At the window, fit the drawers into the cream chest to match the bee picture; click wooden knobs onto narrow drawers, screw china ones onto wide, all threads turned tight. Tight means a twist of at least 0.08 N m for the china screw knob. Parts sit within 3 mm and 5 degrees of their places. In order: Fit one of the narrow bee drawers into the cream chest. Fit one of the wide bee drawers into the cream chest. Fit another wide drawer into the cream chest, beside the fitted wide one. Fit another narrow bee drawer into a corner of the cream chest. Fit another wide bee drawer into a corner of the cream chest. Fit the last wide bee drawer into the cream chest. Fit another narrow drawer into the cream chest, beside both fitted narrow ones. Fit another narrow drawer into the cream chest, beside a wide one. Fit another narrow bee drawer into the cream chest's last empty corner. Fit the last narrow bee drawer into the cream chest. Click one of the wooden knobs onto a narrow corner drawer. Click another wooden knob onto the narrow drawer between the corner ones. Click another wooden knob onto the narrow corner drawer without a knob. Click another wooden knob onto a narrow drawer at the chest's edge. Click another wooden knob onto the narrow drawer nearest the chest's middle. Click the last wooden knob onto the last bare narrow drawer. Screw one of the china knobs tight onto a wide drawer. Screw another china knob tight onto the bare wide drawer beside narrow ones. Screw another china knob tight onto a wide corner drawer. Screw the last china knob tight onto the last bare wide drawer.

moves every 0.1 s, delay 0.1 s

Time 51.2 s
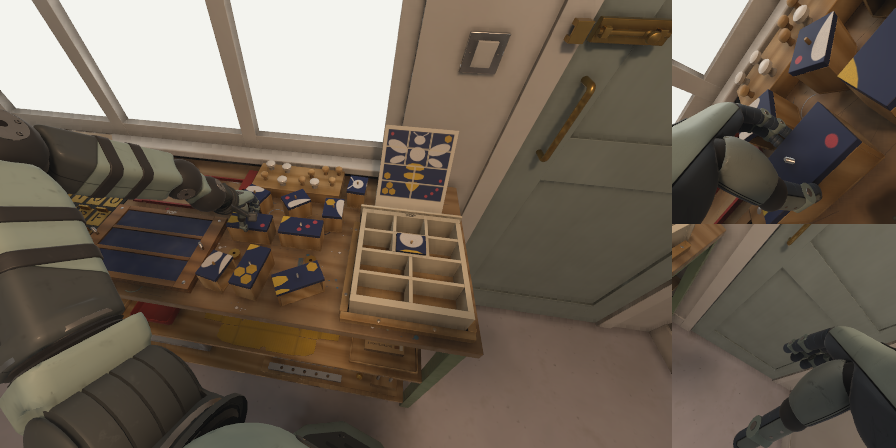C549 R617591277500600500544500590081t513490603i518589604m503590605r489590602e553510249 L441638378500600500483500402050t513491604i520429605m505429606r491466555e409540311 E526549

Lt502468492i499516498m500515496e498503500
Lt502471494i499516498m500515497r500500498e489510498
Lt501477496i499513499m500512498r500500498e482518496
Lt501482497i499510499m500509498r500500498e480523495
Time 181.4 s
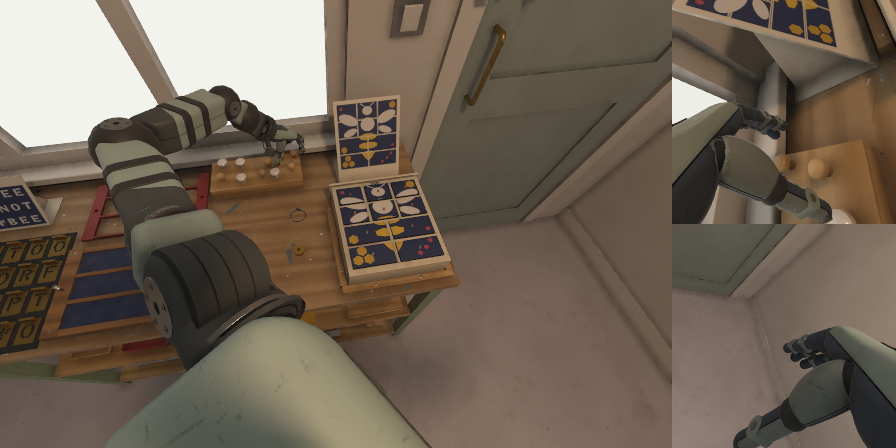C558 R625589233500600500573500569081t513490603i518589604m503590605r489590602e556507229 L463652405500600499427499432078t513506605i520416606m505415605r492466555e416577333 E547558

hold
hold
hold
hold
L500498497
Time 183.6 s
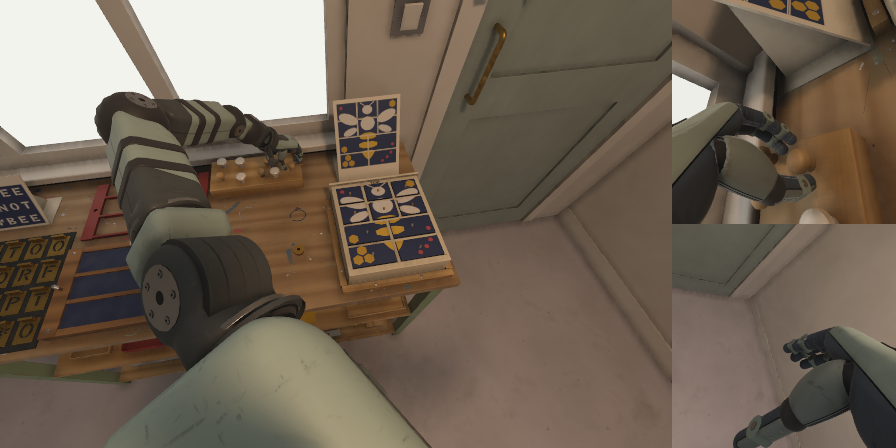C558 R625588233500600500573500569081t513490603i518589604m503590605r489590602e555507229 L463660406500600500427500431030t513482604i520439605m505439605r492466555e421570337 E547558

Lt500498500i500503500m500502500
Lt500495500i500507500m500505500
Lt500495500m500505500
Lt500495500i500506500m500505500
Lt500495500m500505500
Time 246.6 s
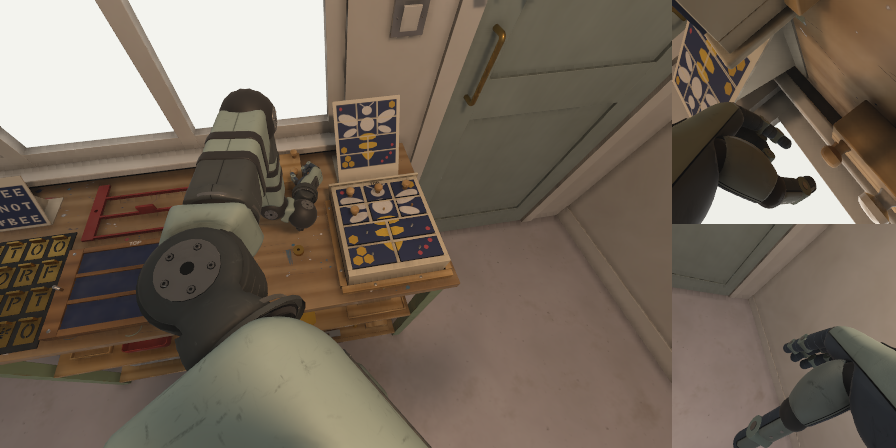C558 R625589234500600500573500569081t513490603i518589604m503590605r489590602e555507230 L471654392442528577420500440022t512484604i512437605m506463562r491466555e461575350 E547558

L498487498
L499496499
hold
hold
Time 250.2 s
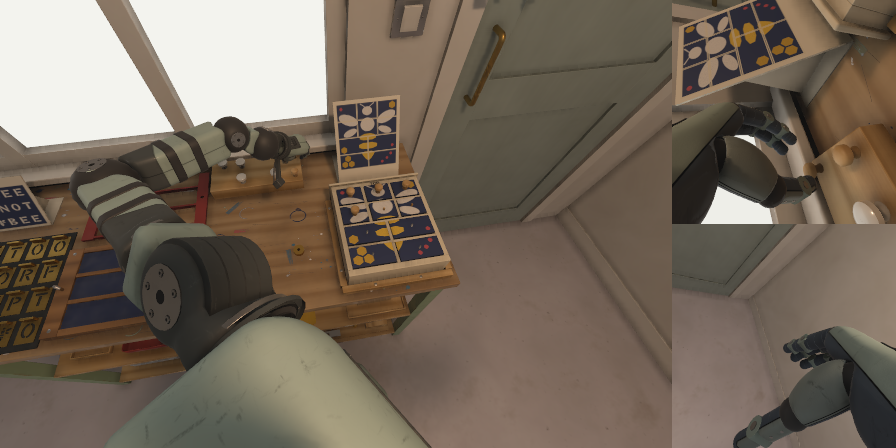C558 R625589234500600500573500569081t513490603i518589604m503590605r489590602e556508230 L467647399477589539415500448033t513485604i520439605m505439605r491466555e407587323 E547558

L497508502475503485500t500501500i500499500m500499500
L498507501480502488500t500503500r500500501
L499504500488502493500
hold
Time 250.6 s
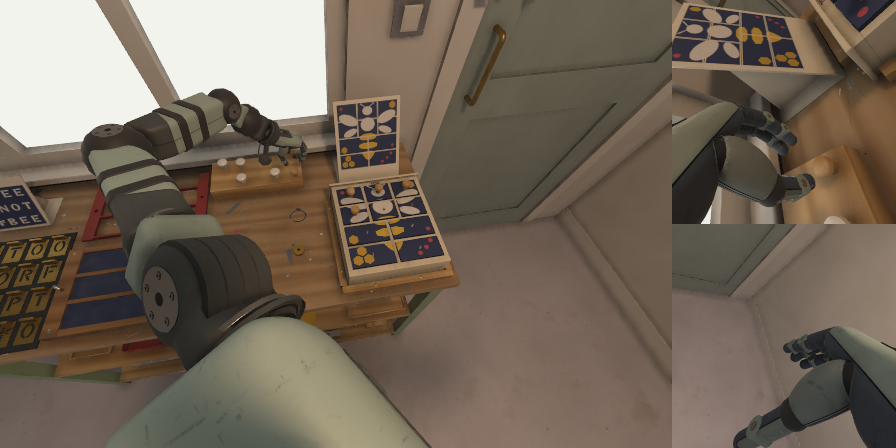C558 R625589234500600500573500569081t513490603i518589604m503590605r489590602e556507230 L466651400499600502412500452031t513483604i520439605m505439605r492466555e416575333 E547558

hold
hold
L499509498
L498520498
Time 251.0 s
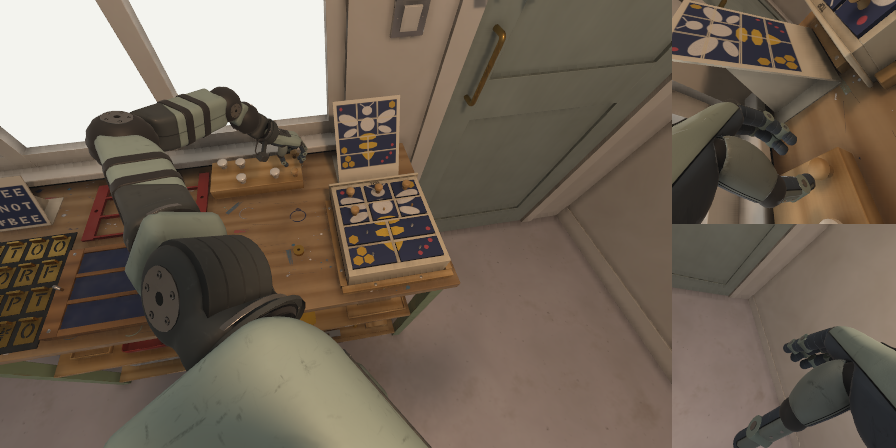C558 R625589233500600500573500569081t513490603i518589604m503590605r489590602e556507230 L466652400500600500412500453031t513483604i520439605m505439605r491466556e416575334 E547558

L498522498
L500517498
L500509498
hold
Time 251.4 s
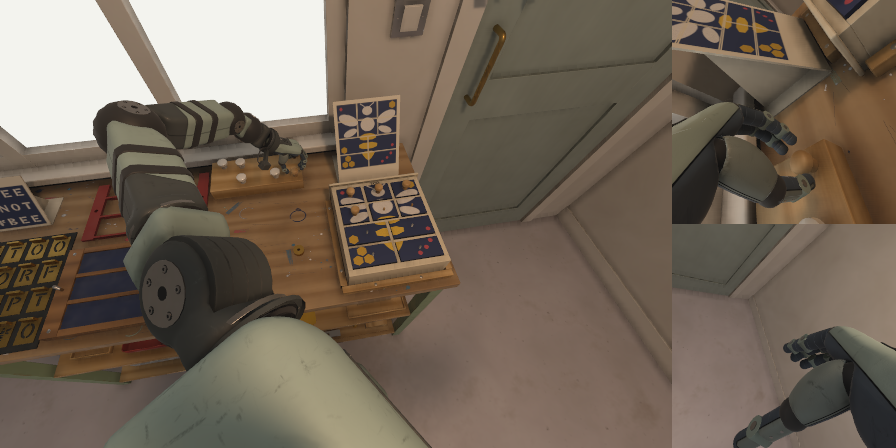C558 R625589234500600500573500569081t513490603i518589604m503590605r489590602e556507230 L466660400500600500412500453031t513483604i520439605m505439605r491466556e420572336 E547558

hold
hold
hold
hold
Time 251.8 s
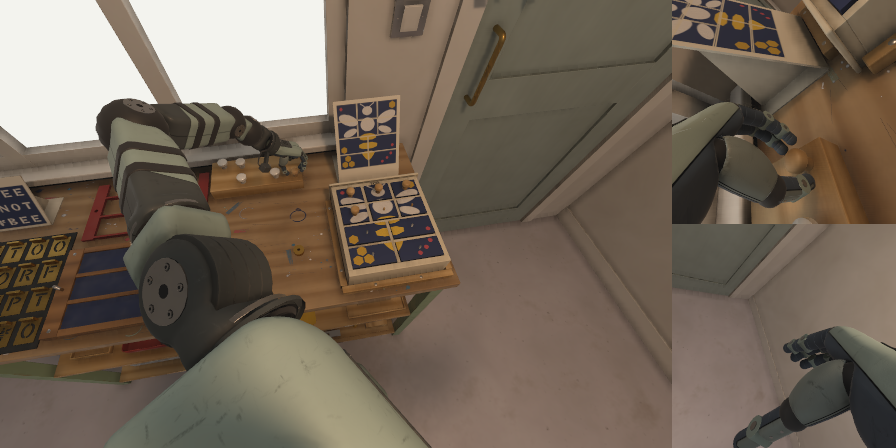C558 R625589234500600500573500569081t513490603i518589604m503590605r489590602e556507230 L466661400500600500412500453031t513483604i520439605m505439605r491466556e420572337 E547558

Lt500497500i500503500m500503500
Lt500495500i500505500m500505500
hold
Lt500496500i500505500m500505500
Lt500497500i500505500m500505500
Lt500497500
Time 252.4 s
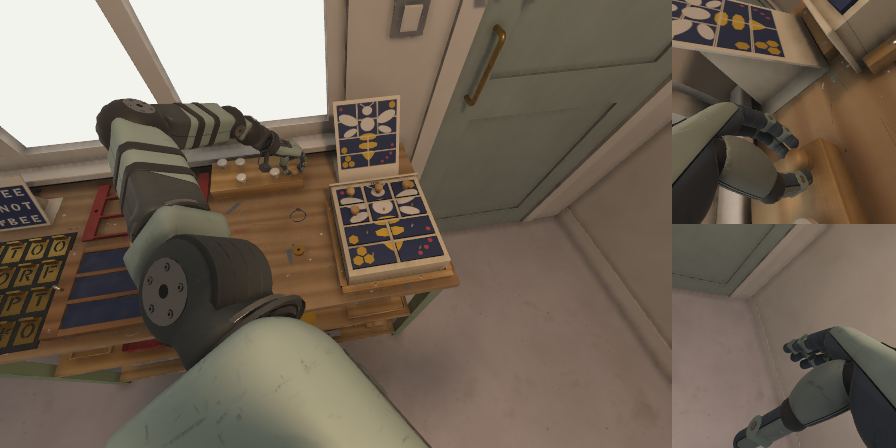C558 R625589234500600500573500569081t513490603i518589604m503590605r489590602e556507230 L466661400500600500412500453020t513478604i520445605m505445605r491466556e420572337 E547558

Lt499500500i500500499m500501500
Lt501486496i499505498m500506497r500500499
Lt503474490i498511496m500512494r500500497
Lt504470487i498514495m499514493
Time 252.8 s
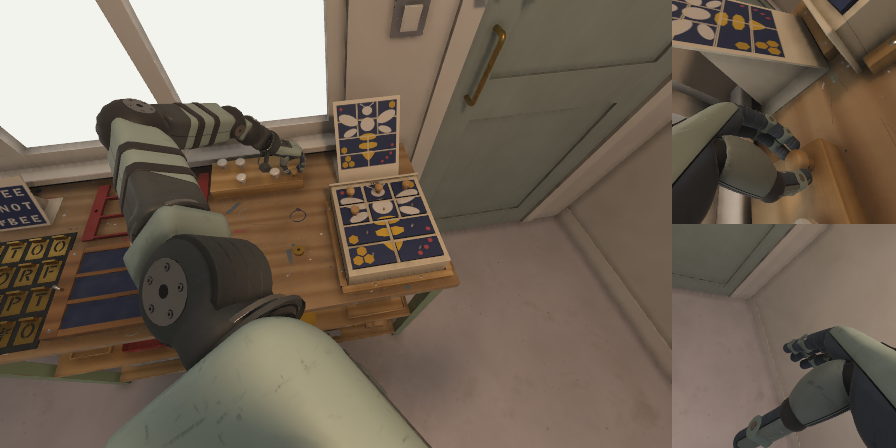C558 R625589234500600500573500569081t513490603i518589604m503590605r489590602e556507230 L466661400500600500412500453018t513477604i520447605m505446605r491466555e420572337 E547558

L500491499t503473488
L500479499i498515495m499514494r500500498
L503465497t503475490i498514495m500513495r500500498
L507454494t502478491m501512495r500500498
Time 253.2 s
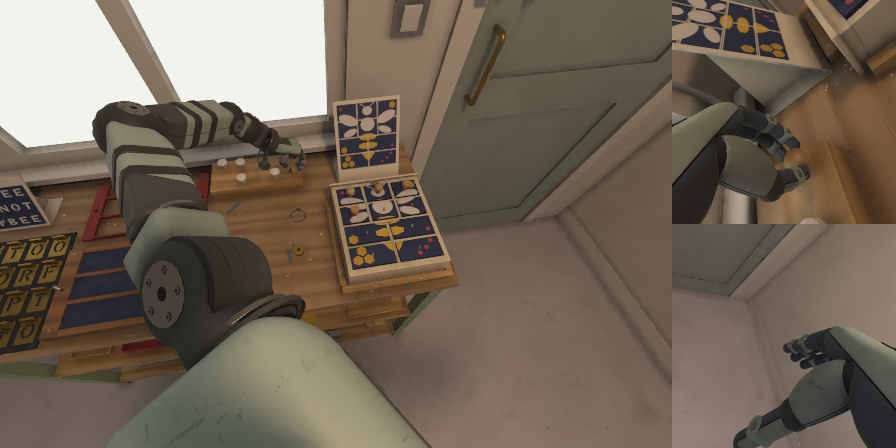C558 R625589233500600500573500569081t513490603i518589604m503590605r489590602e556507230 L466657400500600500412500453014t513474603i520447605m504447604r491466552e418573335 E547558

L517458487t502480493i498512496m501510496r500500498
L532474478t501483494i498509497m501509496r500500498
L544489472t501485495i498508498m500508497r500499498
L548496470t501487496i498507498m500506497r500499498
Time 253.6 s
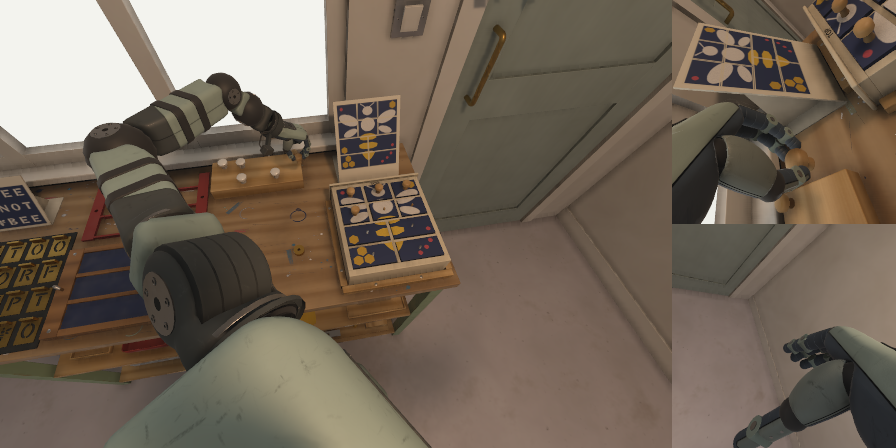C558 R625589234500600500573500569081t513490603i518589604m503590605r489590602e556508230 L473643396500600501412500453015t513475604i521448605m505447605r491466550e414578331 E547558

L548499469t501488497
L547499469t501489497i498507498m499506498r500499499
L547499470i499506498r500499499
L547499470t501487496i499506498
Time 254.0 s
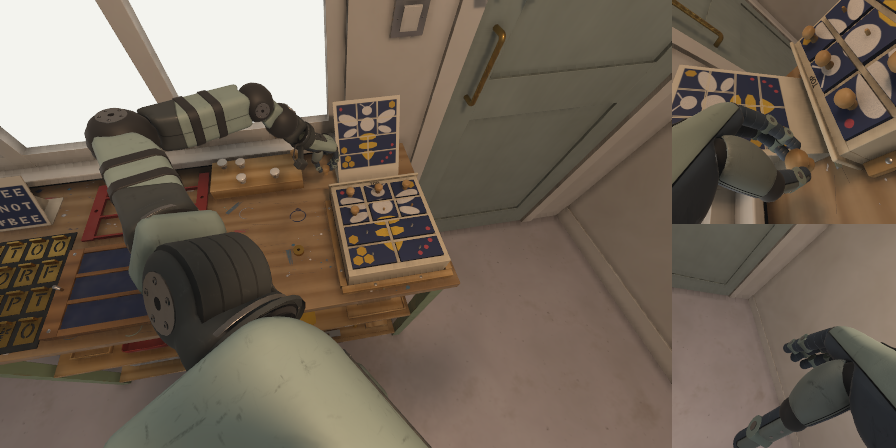C558 R625589234500600500573500569081t513490603i518589604m503590605r489590602e556508230 L493642383500600500412500453016t513476604i520448605m505447605r491465548e417573335 E547558

L548499470i499507498
L548499470
L548500470t501486496m501506497
L547500471e547484514
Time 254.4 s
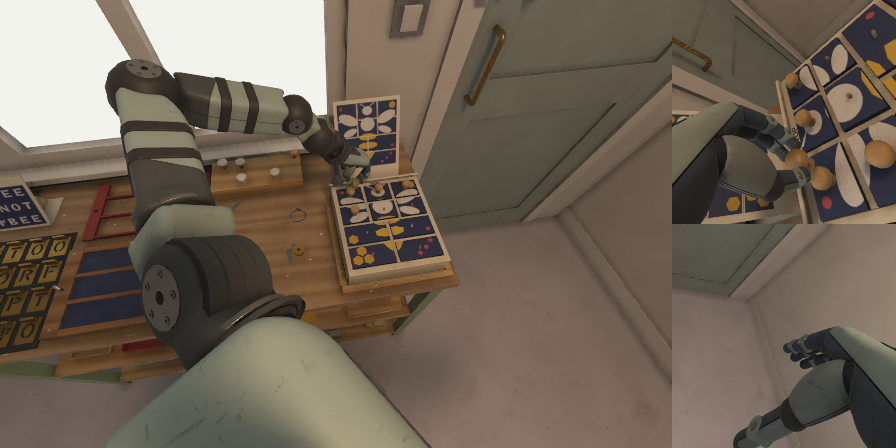C558 R625589234500600500573500569081t513490603i518589604m503590605r489590602e556507230 L512642371499600500412499453015t513475604i520448605m504447605r491464547e432560342 E547558

L539504474
L526511482
L514512489
L505507496
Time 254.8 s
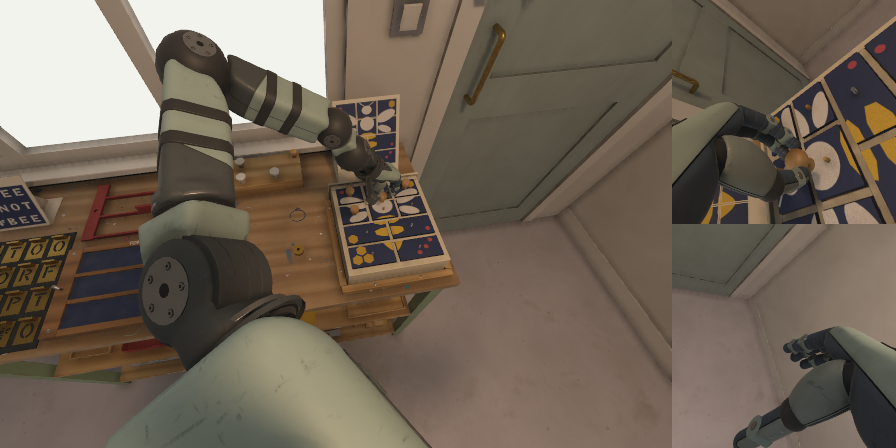C558 R625588234500600500573500569081t513490603i518589604m503590605r489590602e555507230 L528644361499600500412499453015t512475604i520448605m506447605r491464547e448555347 E547558

hold
hold
L499499499
hold
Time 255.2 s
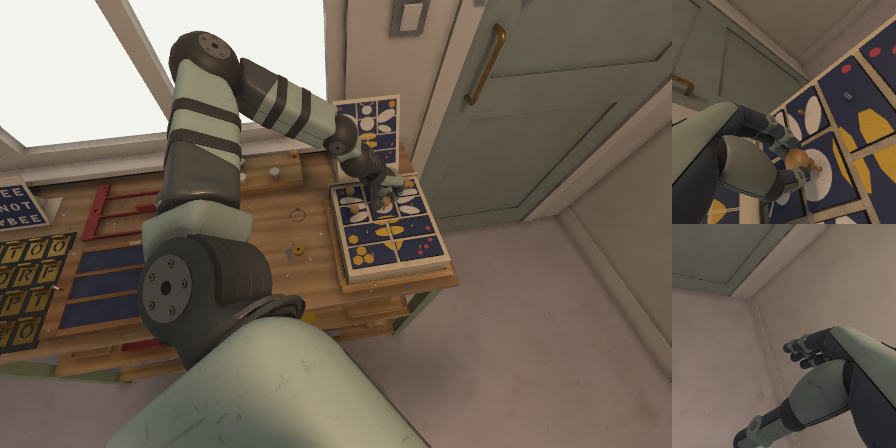C558 R625588233500600500573500569081t513490603i518589604m503590605r489590602e555507230 L530646360500600500412500453015t512475604i520448605m506447605r491464547e451555347 E547558

Lt503486495i498508497
L499499500
hold
Lt502484495i498509497m499508497
Lt502481494i498510497m499509497
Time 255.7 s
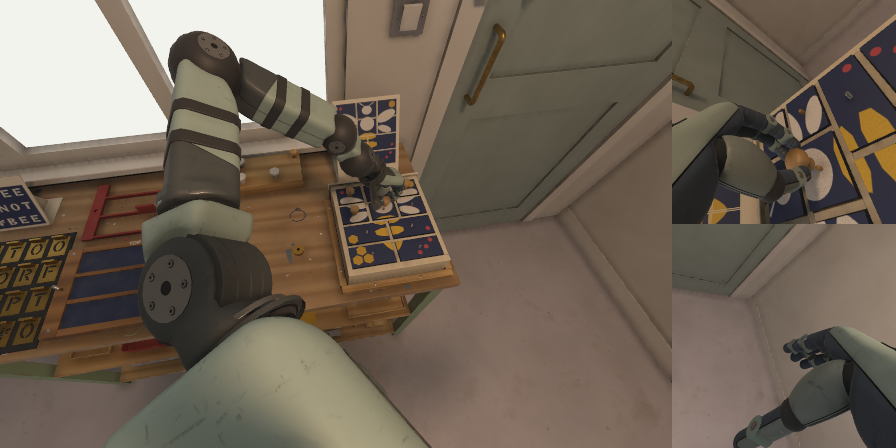C558 R625588234500600500573500569081t513490603i518589604m503590605r489590602e555507230 L530646361500600500412500453015t513475604i520447605m506447605r491464547e451555347 E547558

Lt502480493i498511496m499509496
L500500499t502481493
L500502499t502482494
L499504499t501483494i499510496m501507497
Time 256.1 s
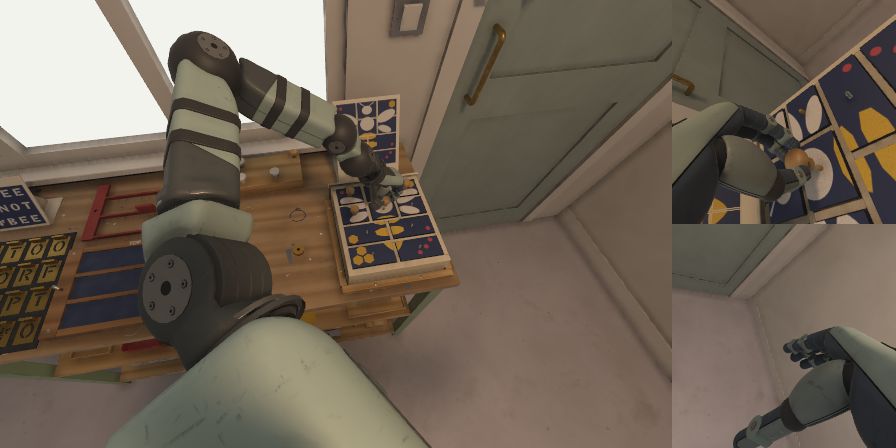C558 R625588234500600500573500569081t513490603i518589604m503590605r489590602e555507230 L530646361500600500412500453015t513475604i520447605m504447605r491464547e451555348 E547558

L499505499i499510497
L499504499500500499500t501484495i498509497
L500503499
L500503499t502485495
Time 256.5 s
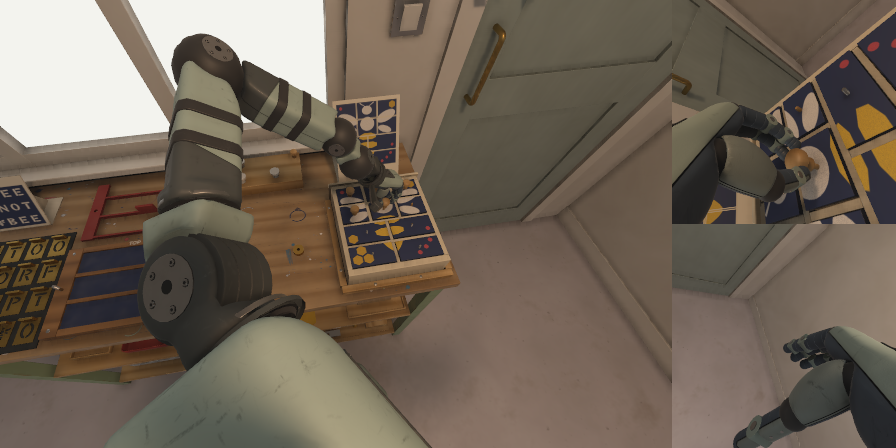C558 R625588234500600500573500569081t513490603i518589604m503590605r489590602e555507230 L530648361500600500412500453015t513475604i520448605m506447605r491464547e451556348 E547558

L500503499m499507497
L500504499i499508497
L500504499i499509497m500507498
L499504499
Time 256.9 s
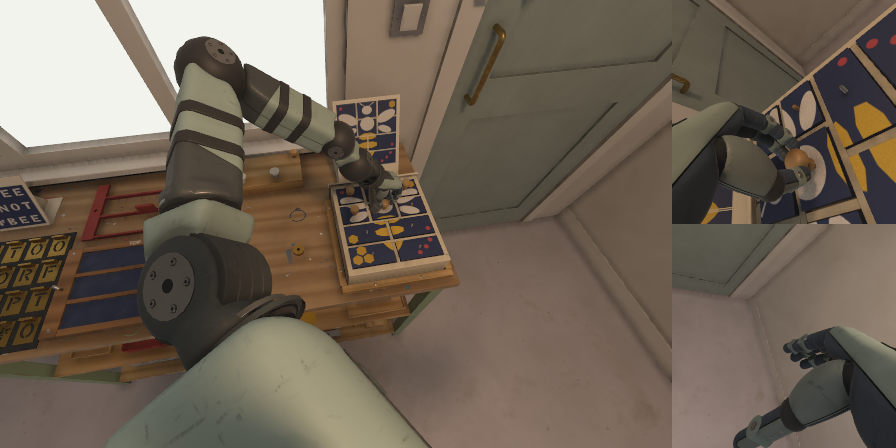C558 R625588234500600500573500569081t513490603i518589604m503590605r489590602e555507230 L530650361500600500412500453015t513475604i520447605m505447605r491464547e452557348 E547558

L500503499t502483494i498510497m500507497
L500503499
L500503499t501484495i498509497
L499504499m500506498
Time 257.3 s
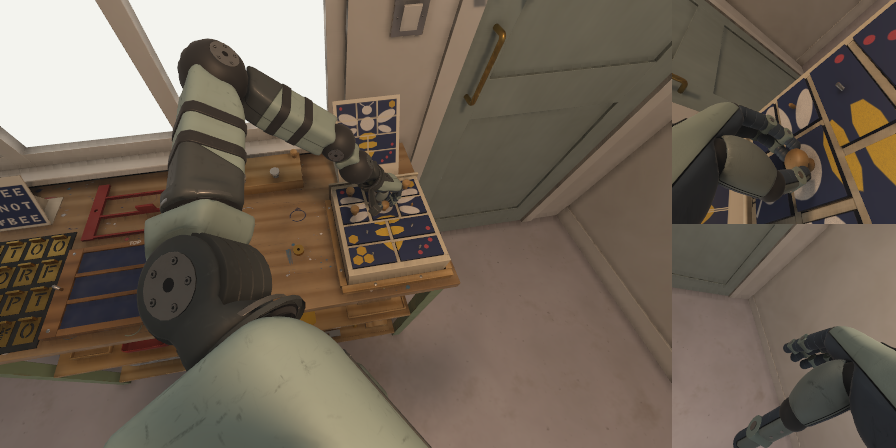C558 R625588234500600500573500569081t513490603i518589604m503590605r489590602e555507230 L530651361501600500412500453015t513475604i520448605m505448605r491464547e453558348 E547558

L499505499
L499506499
L499506499
hold
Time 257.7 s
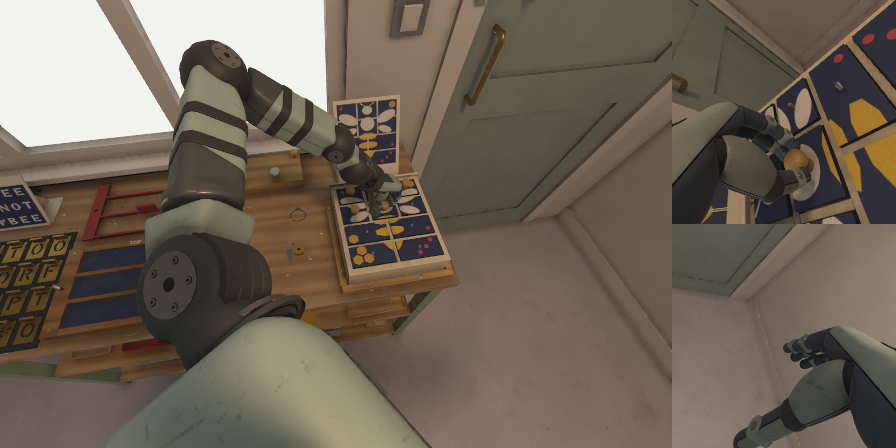C558 R625588234500600500573500569081t513490603i518589604m503590605r489590602e555507230 L530652361501600500412501453015t513476604i519448605m505448605r491464547e453558349 E547558

hold
L499503499t501486496i499506498m500505498
L499502499t500494499i500502500m500502500
Lt500501500i500499500m500499500
L499501499
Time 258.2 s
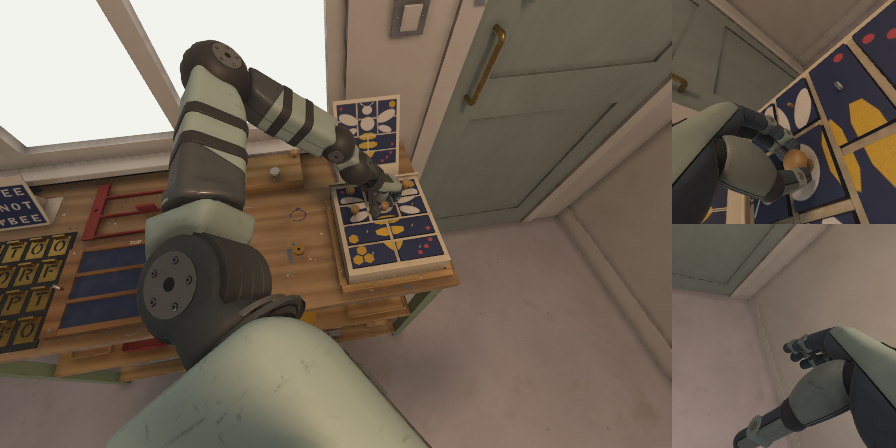C558 R625588234500600500573500569081t513490603i518589604m503590605r489590602e555507230 L530652361501600500412501453016t513477604i520448605m505448605r491464547e453558349 E547558

Li500499500m500499500
L499496499t500500499i500499500m500499500
L496484501500498500500t500502500i500497500m500497500
L491474505500497500500t500505500i500493500m500493500r500501502
